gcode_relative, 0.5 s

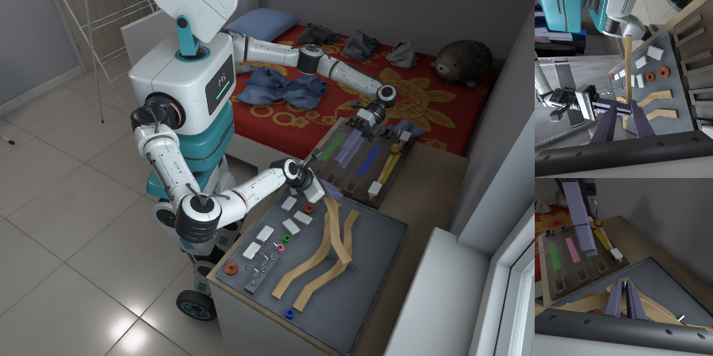R 528 -67 927, 55 48 -68, 59 -80 -9, 11. L 521 22 983, -40 -73 -55, 26 48 -84, 32. Base. Camera 553 -875 1772, -21 68 -70, 96 28 -2

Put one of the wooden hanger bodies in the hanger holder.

T1 G91 G1 X-59.0 Y64.0 Z31.3 A2.1 B-8.5 C18.2 S0.4
